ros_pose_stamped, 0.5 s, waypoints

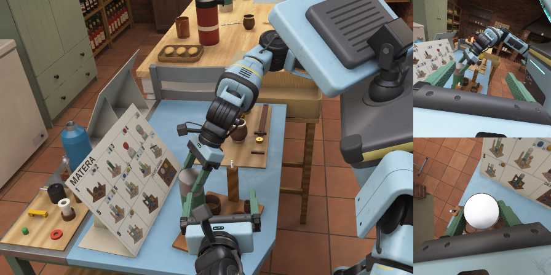R 554 51 212, 41 34 -85, 65 -76 1, 67. L 406 280 383, 21 -98 -7, -98 -21 5, 110. Base. Camera 254 812 909, 25 -78 -57, -96 -25 -8
right_pose: {position: {x: 0.5535, y: 0.0512, z: 0.2116}, orientation: {x: -0.903, y: -0.331, z: -0.259, w: 0.092}}
right_gripper: {position: 0.0673}
left_pose: {position: {x: 0.4058, y: 0.2804, z: 0.3832}, orientation: {x: 0.579, y: -0.446, z: 0.519, w: 0.442}}
left_gripper: {position: 0.1100}
base: {forward: 0.0000, left: 0.0000, turn_left: 0.000}

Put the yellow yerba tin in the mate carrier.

right_pose: {position: {x: 0.5525, y: 0.0514, z: 0.2115}, orientation: {x: -0.906, y: -0.331, z: -0.249, w: 0.091}}
right_gripper: {position: 0.0778}
left_pose: {position: {x: 0.4064, y: 0.2806, z: 0.3839}, orientation: {x: 0.579, y: -0.447, z: 0.520, w: 0.442}}
